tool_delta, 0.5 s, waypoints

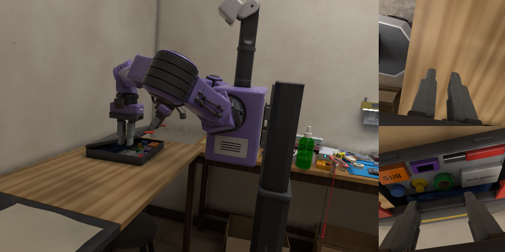R -145 279 1255, -50 86 12, -24 0 -97, 60. L -187 242 852, -1 100 0, -97 -1 24, 19. Base. Camera 1226, 2 21 98, 100 -7 0

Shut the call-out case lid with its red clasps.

R544499551500509500494 L500502501500500500500 B500500500
